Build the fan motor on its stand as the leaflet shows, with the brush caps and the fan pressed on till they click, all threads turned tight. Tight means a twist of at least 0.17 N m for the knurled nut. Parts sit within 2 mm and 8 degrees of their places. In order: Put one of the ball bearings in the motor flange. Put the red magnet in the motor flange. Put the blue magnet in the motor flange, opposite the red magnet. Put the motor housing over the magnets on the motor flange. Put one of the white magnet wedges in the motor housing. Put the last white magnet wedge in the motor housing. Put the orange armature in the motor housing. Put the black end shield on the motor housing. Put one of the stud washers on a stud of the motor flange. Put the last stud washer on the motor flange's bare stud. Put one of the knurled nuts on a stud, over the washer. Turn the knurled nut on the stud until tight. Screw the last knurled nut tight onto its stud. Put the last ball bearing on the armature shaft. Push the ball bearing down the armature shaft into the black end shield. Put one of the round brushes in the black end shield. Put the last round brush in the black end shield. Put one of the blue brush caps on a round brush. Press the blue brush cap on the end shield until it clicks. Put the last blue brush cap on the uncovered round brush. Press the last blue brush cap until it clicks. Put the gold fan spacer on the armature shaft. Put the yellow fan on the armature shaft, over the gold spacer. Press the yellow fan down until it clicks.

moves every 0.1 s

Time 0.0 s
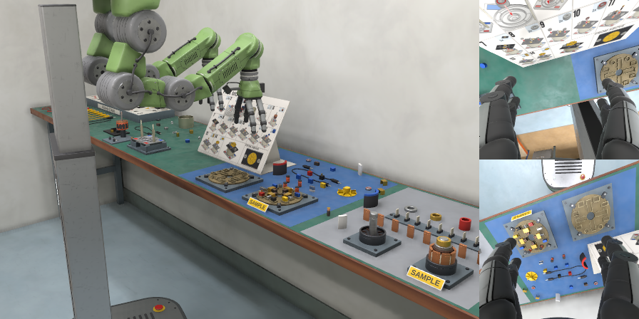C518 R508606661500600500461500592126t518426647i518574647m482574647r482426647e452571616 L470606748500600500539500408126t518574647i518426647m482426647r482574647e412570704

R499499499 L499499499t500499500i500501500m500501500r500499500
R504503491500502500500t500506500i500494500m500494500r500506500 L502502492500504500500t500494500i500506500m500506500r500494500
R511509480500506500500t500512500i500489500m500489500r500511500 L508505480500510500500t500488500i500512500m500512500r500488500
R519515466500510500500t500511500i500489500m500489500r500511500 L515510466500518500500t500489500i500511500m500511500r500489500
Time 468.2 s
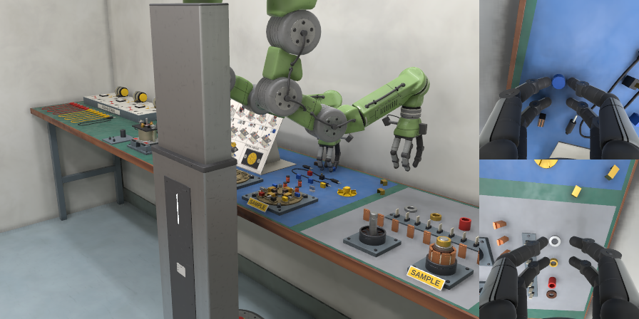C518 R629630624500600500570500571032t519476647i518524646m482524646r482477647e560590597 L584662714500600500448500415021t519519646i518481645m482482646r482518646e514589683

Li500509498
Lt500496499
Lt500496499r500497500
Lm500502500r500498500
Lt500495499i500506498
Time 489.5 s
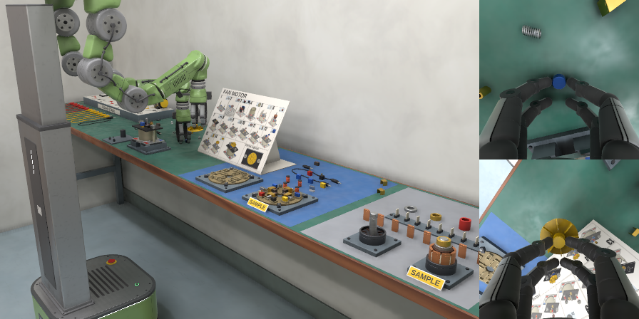C518 R457627754499600500506500600016t519485646i518516646m482508644r482492644e399592713 L431662818498600499532500405018t519518646i518483645m482483645r482517645e361587793

hold
Lt500496499m500503500
Li500506498r500498500
hold
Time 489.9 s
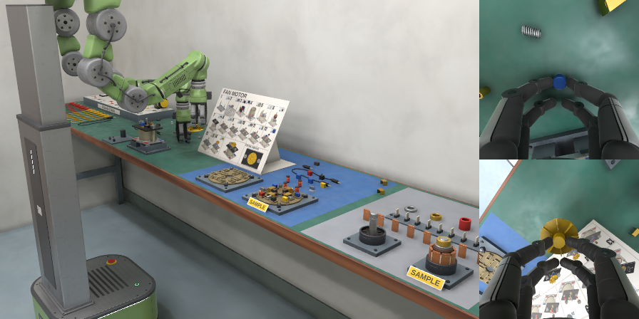C518 R457627754499600500506500600016t519485646i518516646m482508644r482492644e398592713 L431662818498600499532500405016t519517646i518484645m482489644r482511643e361587793

Lt500495499m500501500
L499499500
L499499501
hold
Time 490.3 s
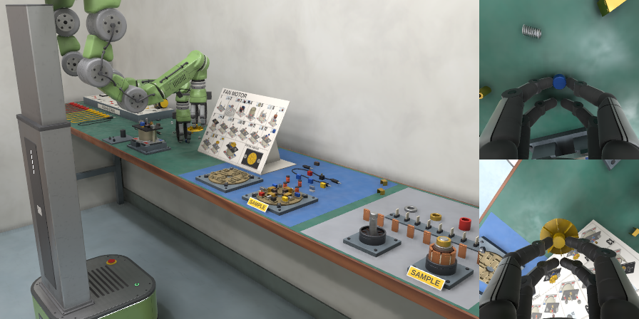C518 R457627754499600500506500600016t519485646i518516646m482509644r482492644e398592713 L431662818498600499532500405016t519516646i518484645m482490644r482510644e361587793

hold
hold
L499485500
L498469499500501500500
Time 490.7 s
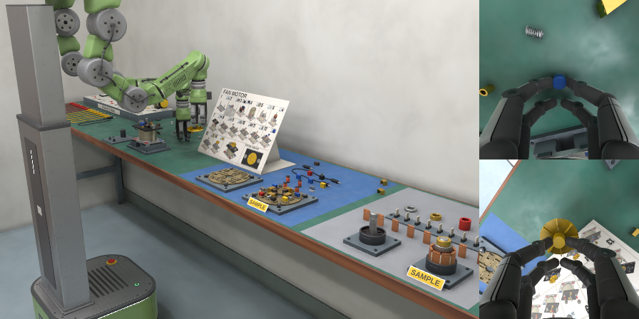C518 R457628754499600500506500600016t519485646i518516646m482509644r482492644e398592713 L431660819498600499532500405016t519516646i518484645m482490644r482510644e361587793

L494454497500511500500
L488447495500522500500e489492496
L481450492500530499500e483497493
L477461490500534498500
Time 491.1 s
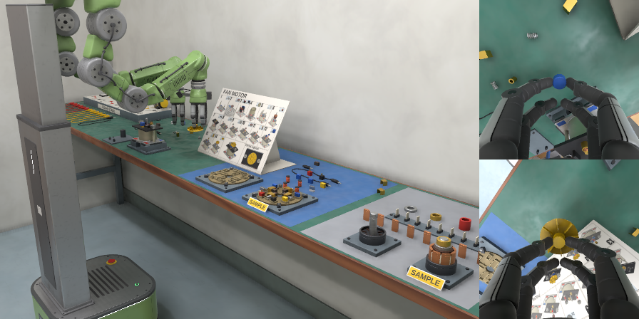C518 R457628754499600500506500600016t519485646i518516646m482508644r482492644e398592712 L426638816500600500500500400016t519516646i518484645m482490644r482510644e355584791

L479474491500536499500
L484483493500538500500
L486487494500539501500
L487487494500540501500
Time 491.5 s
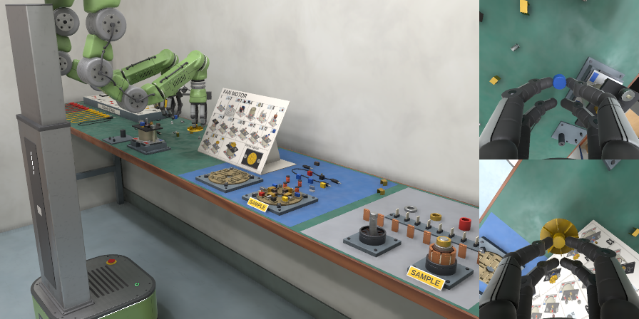C518 R457628754499600500506500600016t519485646i518516646m482509644r482492644e399592713 L419631813501600501448501415016t519516646i518484645m482490644r482510644e348585788

L486487494500541501500
L486488494500541501500
L485489494500541501500
L485489494500540500500e488496496
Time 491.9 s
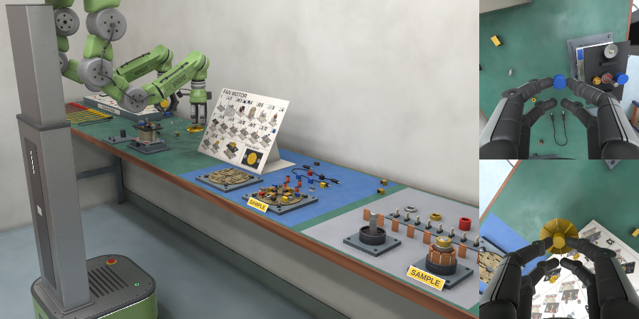C518 R457628754499600500506500600016t519485646i518516646m482509644r482492644e399592713 L414626811501600501409501459016t519516646i518484645m482490644r482510644e344585786

L484491493499539500500
L483492493500538501500
L482495493500536501500
L482496492500534500500
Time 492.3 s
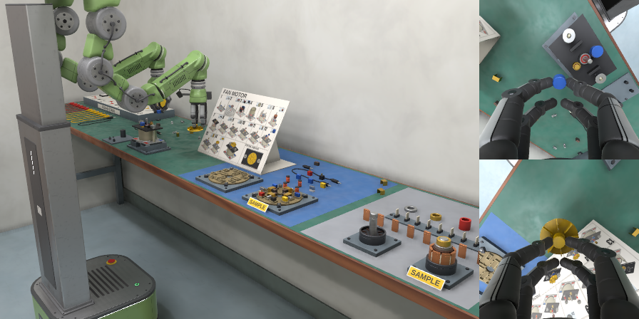C518 R457627754499600500506500600016t519485646i518516646m482509644r482492644e399592713 L407623808501600500401501512016t519516646i518484645m482490644r482510644e338585784

L481502492500532500500
L481508492500528501500
L487516494500517501500
L494520497
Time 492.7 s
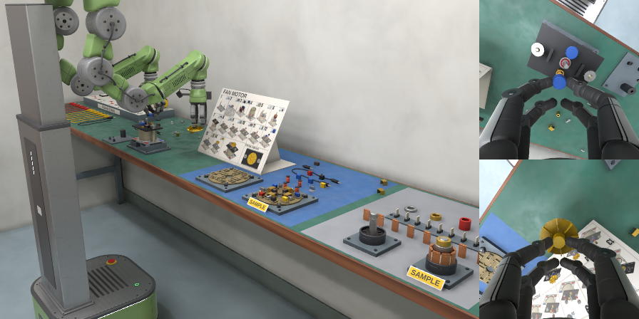C518 R457627754499600500506500600016t519485646i518516646m482508644r482492644e399592713 L401627805501600500410500544016t519516646i518484645m482490644r482510644e331589782

L498514499
L499506500
hold
hold
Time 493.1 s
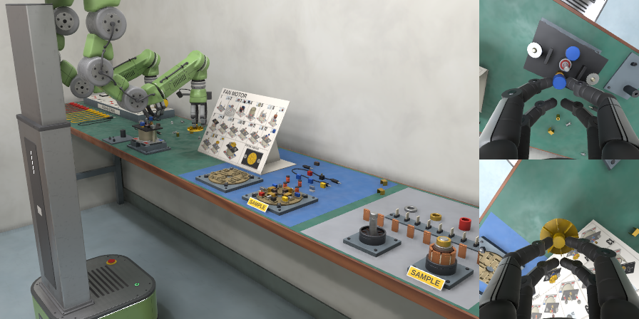C518 R457628754499600500506500600016t519485646i518516646m482508644r482492644e399592713 L401630805500600500410500544016t519516646i518484645m482490644r482510644e331591782

L499503499
L499507500
L499507500
L499505500e498499500
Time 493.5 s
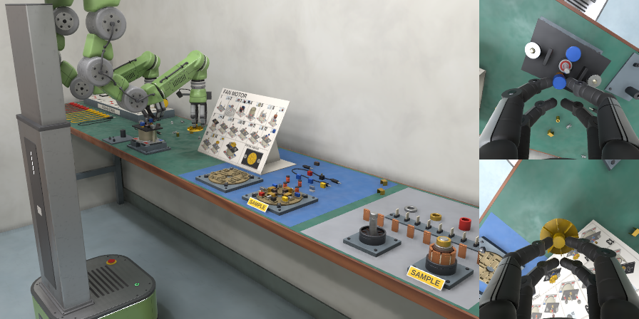C518 R457627754499600500506500600016t519485646i518516646m482508644r482492644e399592713 L401633805500600500410500544016t519516646i518484645m482490644r482510644e330592782

L499504500e499498500
L499503499e499500500
hold
hold
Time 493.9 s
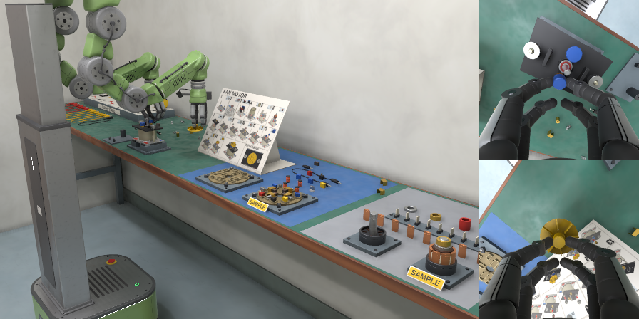C518 R457627754499600500506500600016t519485646i518516646m482508644r482492644e399592713 L401634805500600500410500543016t519516646i518484645m482490644r482510644e330592782

Lt500494498i500506499m500501500r500499500
hold
hold
hold
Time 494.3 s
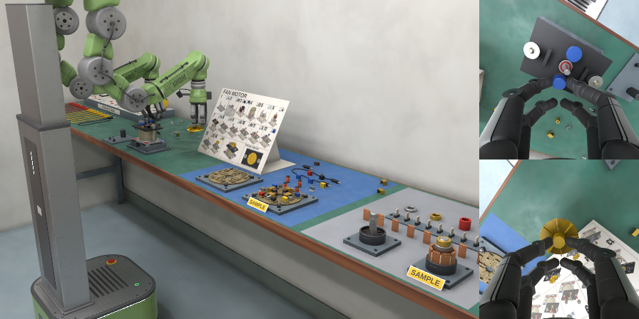C518 R457627754499600500506500600016t519485646i518516646m482509644r482492644e399592713 L401633805500600500410500543016t519516646i518484646m482490644r482510644e330592782

L499499499
L499499498
hold
L499500499
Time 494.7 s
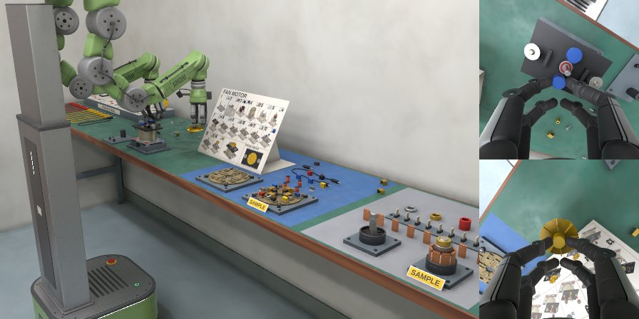C518 R457627754499600500506500600016t519485646i518516646m482509644r482492644e399592713 L401633805500600500410500543016t519515646i518483646m482491644r482510644e330592781

L499501500
hold
hold
Lt500497499i500506498
Lt500499500i500502500
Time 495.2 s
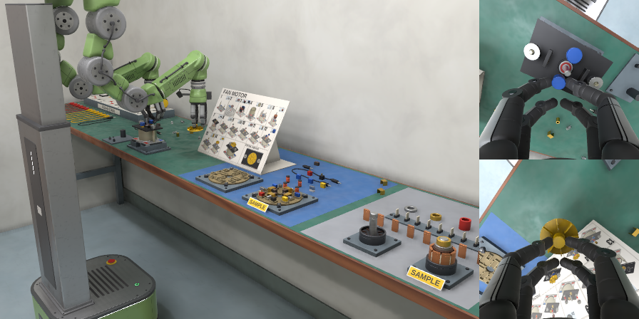C518 R457627754499600500506500600016t519485646i518516646m482509644r482492644e399592713 L400634805500600500410500543016t519515646i518483646m482491644r482509644e330592781

Lt500501500i500499500m500499500r500501500
Lt500501500i500499500m500498500r500502500
Lt500502500i500498500m500497500r500503500
Lt500502500
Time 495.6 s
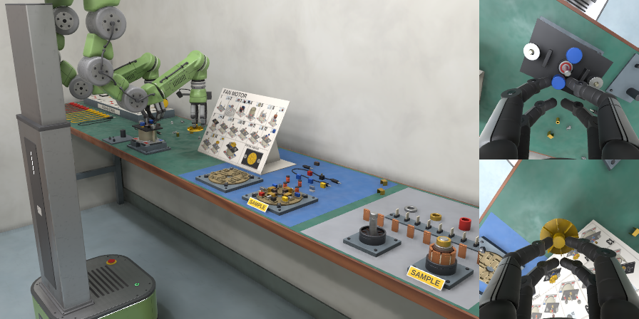C518 R457627754499600500506500600016t519485646i518516646m482508644r482492644e399592713 L400634805500600500410500543020t519517646i518481647m482489644r482511644e330592781

hold
Lm500496501r500503501
Lt500501500m500495502r500505502
Lm500494502r500506502
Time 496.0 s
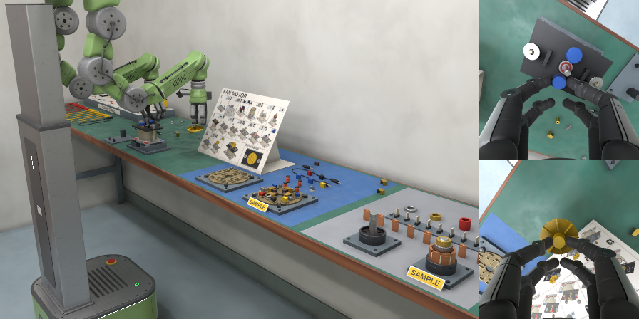C518 R457627754499600500506500600016t519485646i518516646m482508644r482492644e399592713 L400634805500600500410500543022t519519646i518480647m482485645r482514644e330592781

Lr500505502
Lt500501500m500497501
hold
L499498499
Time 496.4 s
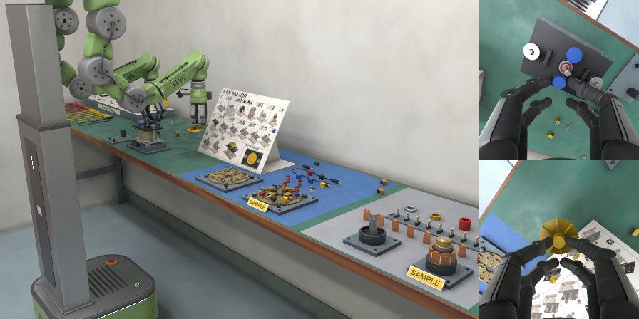C518 R457627754499600500506500600016t519485646i518516646m482509644r482492644e399592713 L400634805500600500410500543023t519520646i518480647m482481646r482519646e330592781

L499491499m500499500r500501500
L499485499
L500488500
hold
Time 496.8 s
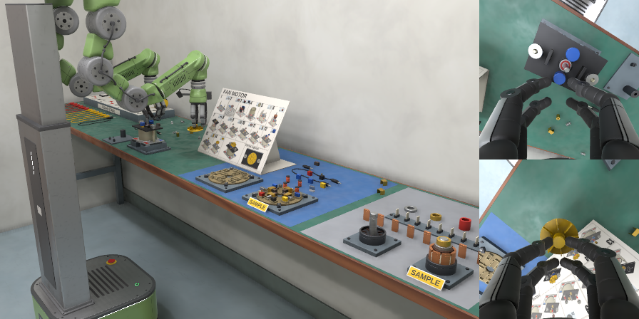C518 R457627754499600500506500600016t519485646i518516646m482508644r482492644e399592713 L401629805500600500410500543023t519520646i518480647m482480646r482520646e330590782

L499499500
Lt500498500i500503500m500502500r500498500
Lt500496500i500505500m500505500r500495500
Li500505500
Lt500496500i500505500m500505500r500495500
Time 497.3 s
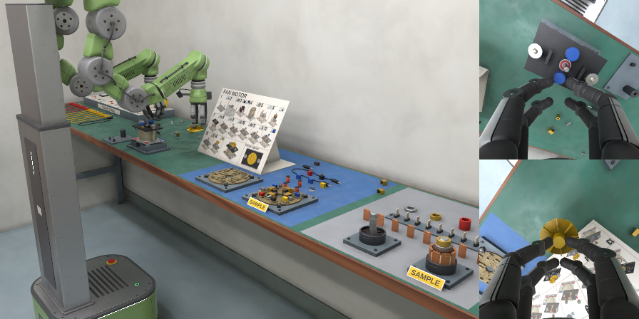C518 R457627754499600500506500600016t519485646i518516646m482509644r482492644e399592713 L401629805500600500410500543016t519517646i518484647m482484646r482516646e330589782

Lt500496500i500505500m500505500r500495500
Lt500496500i500505500m500505500r500495500
Lt500496500i500505500m500505500r500495500
Lt500496500i500505500m500505500r500495500
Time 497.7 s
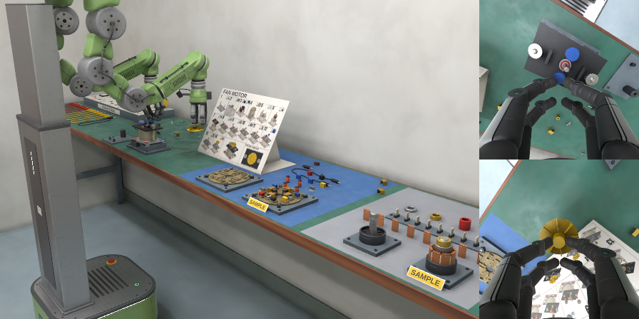C518 R457627754499600500506500600016t519485646i518516646m482508644r482492644e399592713 L401629805500600500410500543007t519512646i518489647m482489647r482511647e330589782

Lt500496501i500506500m500505500r500495500
Lt500496501m500505500r500495500
Lt500495500m500504500r500496500
Lt500497498i500505498m500505498r500495498
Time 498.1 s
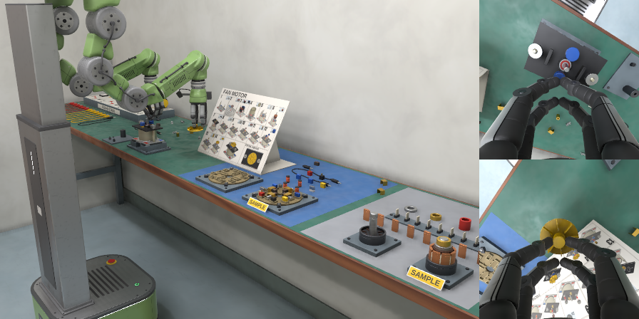C518 R457627754499600500506500600016t519485646i518516646m482508644r482492644e399592713 L401629805500600500410500543000t519508647i518494647m482493647r482507647e330589782

Lt500493496i500511495m500511495r500489495
Lt500495498i500508497m500507497r500493497
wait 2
Lt500496498i500506497
Lr500494497
L499500500m500506497
L499503500
L499505500t500497498
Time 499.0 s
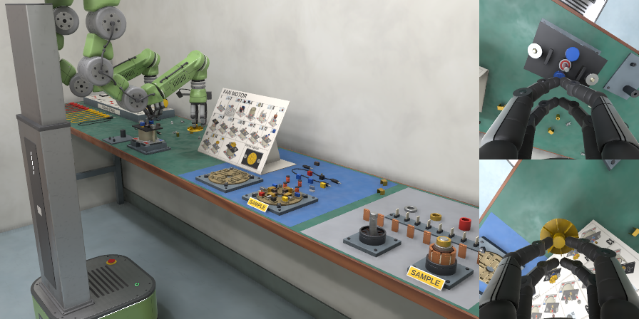C518 R457627754499600500506500600016t519485646i518516646m482508644r482492644e399592713 L401630805500600500410500543000t519507647i518495647m482494647r482506647e330590782

L499506499r500495497
L499506499t500495498i500508497m500508497r500492497
L499509499t500490496i500513494m500513494r500487494
L498511500t500488495i500515492m500516492r500484492
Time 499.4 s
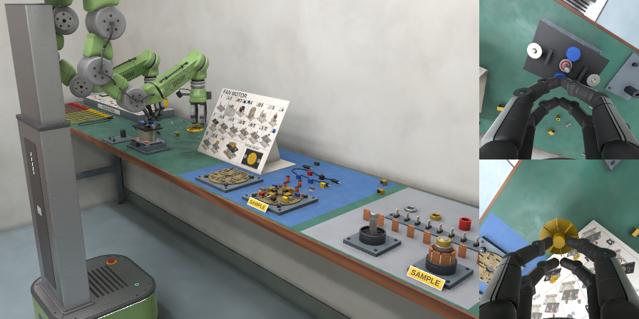C518 R457627754499600500506500600016t519485646i518516646m482508644r482492644e399592713 L401631805501600500410501544000t519508646i518496646m482494647r482506646e330590782

L498513500
L498514499i500515493m500516492r500484492
hold
hold
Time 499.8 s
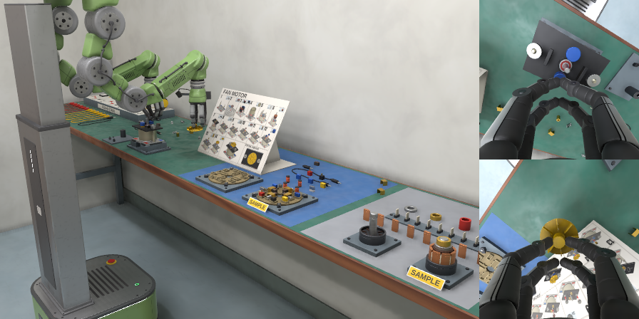C518 R456627754499600501506500600016t519485646i518516646m482509644r482492644e399592713 L401631805501600500410501544000t519506645i518496645m482495646r482506646e331590782

L498503499
L499492501i500515494r500484493
L503480509500499500500t500496498i500508496m500508495r500491495
L508472519500497499500t500506500i500494499m500495499r500505499
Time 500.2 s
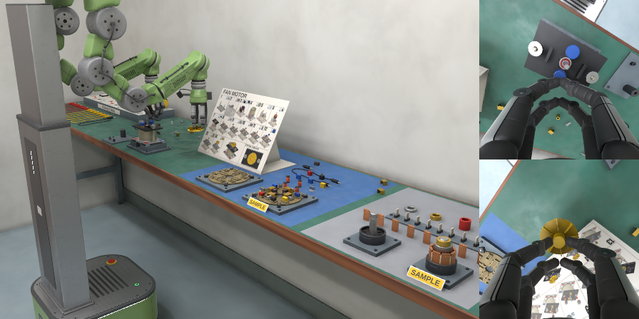C518 R457628755499600500506500600016t519485646i518516646m482509644r482492644e399592713 L401628807500600499410500543000t518507646i518495646m482494646r482506646e332588782

L514487531501495499500t500514500i500485500m500486500r500514500
L519508542501494500500i500484501m500486501r500515501
Re501501500 L522521547500493500500m500489501e528497520
L523525548500492500500
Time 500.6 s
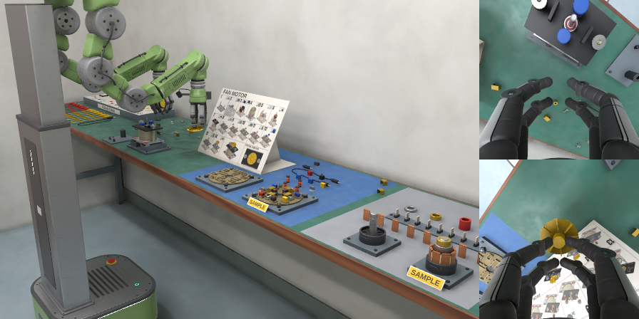C518 R457627754499600500506500600016t519485646i518516646m482509644r482492644e399592713 L409628822500600499406500535023t518520646i518481647m482481647r482519647e343585789

L522526547501492499500
L521525546502493499500
L520525545502493499500
L519524542501493498500
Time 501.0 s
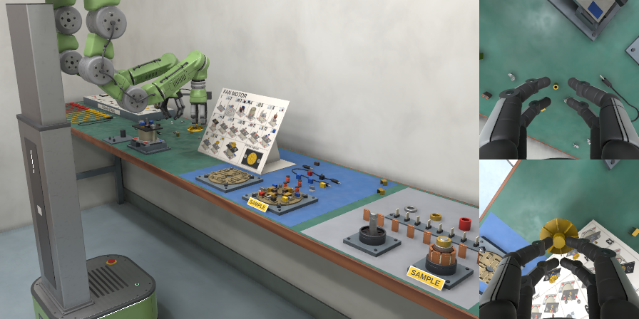C518 R457627755499600500506500600016t519485646i518516646m482508644r482492644e398592712 L417638840499600499404499526025t518520646i518479647m482479647r482521647e354585800

L515521531501495498500
L509516520501496499500
L504509509
hold
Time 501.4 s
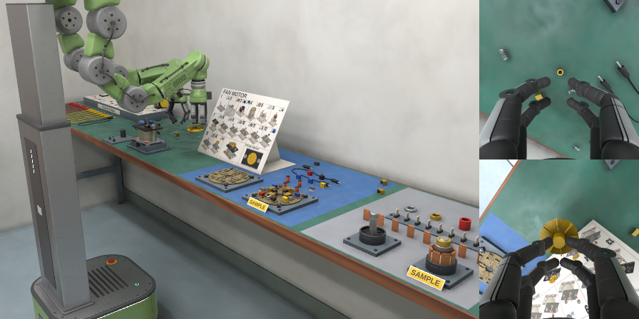C518 R457628755499600500506500600016t519485646i518516646m482508644r482492644e398592712 L423647852500600499402500519025t518520646i518479647m482479647r482521647e360583807

hold
hold
L498509499
L498520499
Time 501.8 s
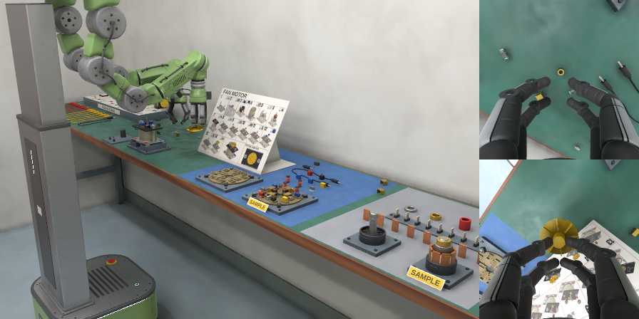C518 R457627754499600500506500600016t519485646i518516646m482508644r482492644e398592712 L422648852500600500402500519025t518520646i518479647m482479647r482521647e360584807

L497527499
L498528500
L498523499
L499515499
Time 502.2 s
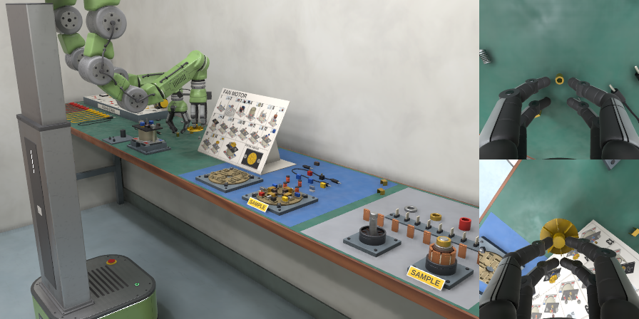C518 R457627755499600500506500600016t519485646i518516646m482509644r482492644e398592712 L422658852500600499402500519025t518520646i518479647m482479647r482521647e360586807

L499506499
hold
hold
Lt500498500i500503500m500503500r500497500
Lt500496500i500505500m500505500r500495500
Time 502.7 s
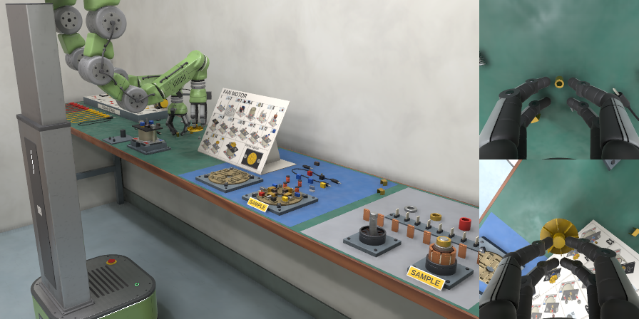C518 R457627754499600500506500600016t519485646i518516646m482508644r482492644e398592712 L422661852500600500402500519025t518520646i518479647m482480647r482521647e360587807

Li500505500m500505500r500495500
Lt500496501i500505500m500505500r500495500
Lt500496501i500505500m500505500r500495500
Lt500496500i500505500m500505500r500495500
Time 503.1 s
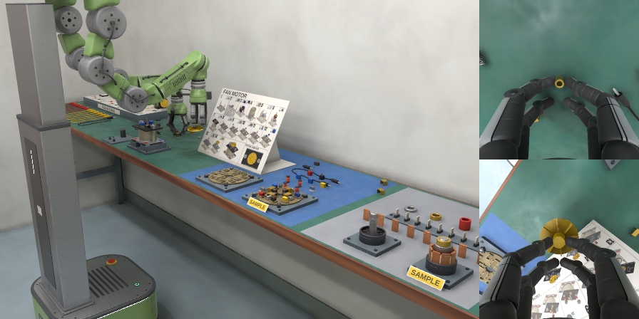C518 R457627754499600500506500600016t519485646i518516646m482508644r482492644e398592712 L422661852500600500402500519013t518515647i518485647m482486647r482515647e360587807

Lt500498499i500502499m500502499r500498499
Lt500495497i500507497m500506497r500494497
Lt500493497i500510496m500508496r500492496
Lt500495498i500507497m500505498r500495498
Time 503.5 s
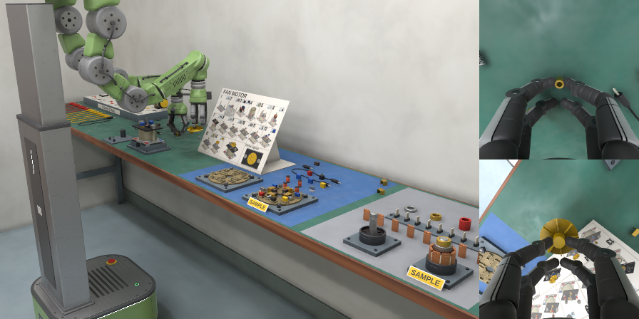C518 R457627754499600500506500600016t519485646i518516646m482508644r482492644e398592712 L422661852500600500402500519010t518513646i518487646m482491645r482510645e360587807

Lt500496499
Li500507497
Lr500498500
Lt500494498i500507498m500502500
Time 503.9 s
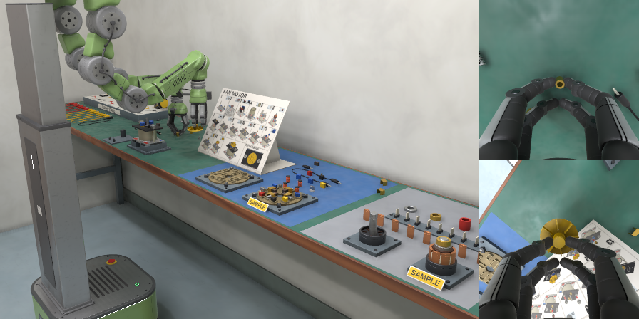C518 R457627754499600500506500600016t519485646i518516646m482509644r482492644e398592712 L422661852500600500402500519009t518513646i518488646m482493644r482507644e360587807

Lr500497499
L499497500t500493498i500508497m500503499r500497499
L499486500i500510497m500504499r500496499
L499473498i500510496
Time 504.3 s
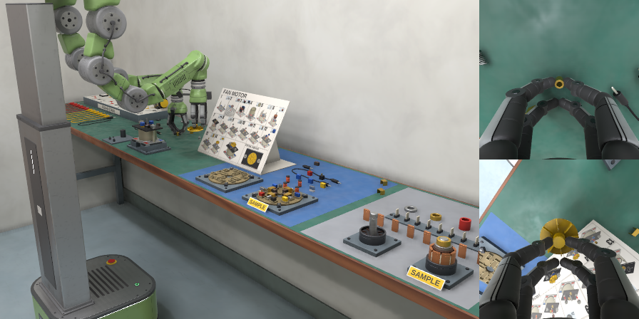C518 R457628755499600500506500600016t519485646i518516646m482509644r482492644e398592712 L422659852500600500402500519009t518512647i518487646m482493644r482507644e359586807

L495461491501502500500t500493497i500511496m500505498r500495498
L490454481500504500500t500492496i500512495m500506497r500494497
L483457468500507500500t500491496i500513494m500507496r500493496
L478463458500508501500m500507497
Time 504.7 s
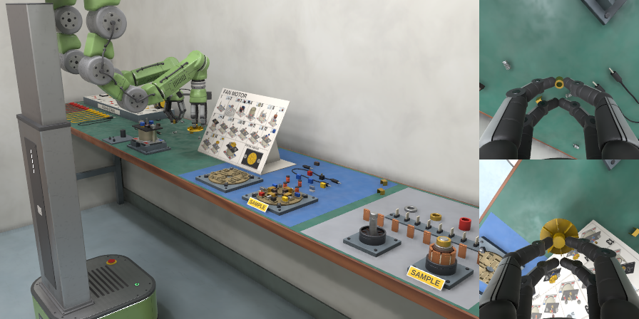C518 R457628755499600500506500600016t519485646i518516646m482509644r482492644e398592712 L418641844501600501403501524008t518512646i518488646m482494644r482506644e354585801

L475469452499509501500
L475471451499510501500i500513495
Re501501501 L475473451499511501500e473497477
L475474451499511501500
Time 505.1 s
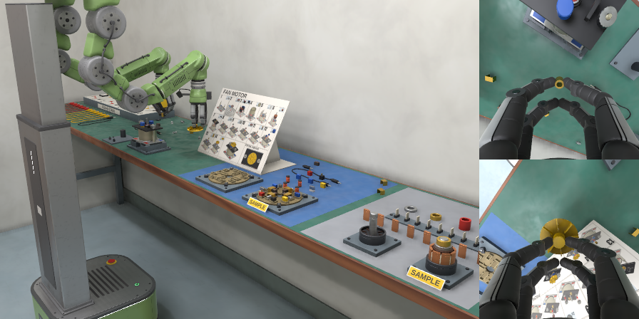C518 R457627754499600500506500600016t519485646i518516646m482509644r482492644e399592713 L410630827501600501407501536008t518512646i518488646m482494644r482506644e341585789

L474477451499510501500
L475482452499509501500
L479488460499507501500
L485494472499505501500
